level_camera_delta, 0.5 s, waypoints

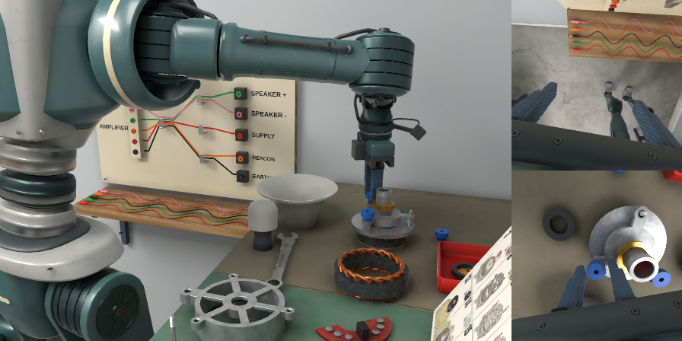R 237 396 1050, 0 100 0, 8 0 -100, 33. L -448 229 1414, 0 100 0, 86 0 -51, 110. Base. Camera 481, 0 31 95, 100 2 0

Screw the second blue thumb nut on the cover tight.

R500500500499359499500 L500500500 B500500500
